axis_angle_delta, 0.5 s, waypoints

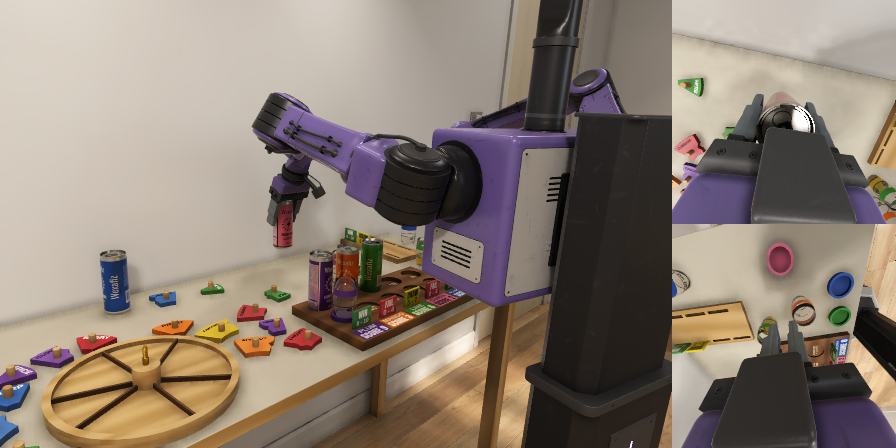R 541 -299 172, 0 -1 -100, -97 -25 0, 15. L 697 181 156, 37 10 -93, 26 -97 0, 57. Base. Camera -474 677 466, 84 -48 -25, -49 -87 4

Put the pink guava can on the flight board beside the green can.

right position: 0.0 0.0 0.0; rotation: 0.21 -0.98 0.04 0.1
left position: -15.0 -14.9 2.5; rotation: 0.40 0.82 0.41 0.2; gripper: 5.1
base: 0.0 0.0 0.0
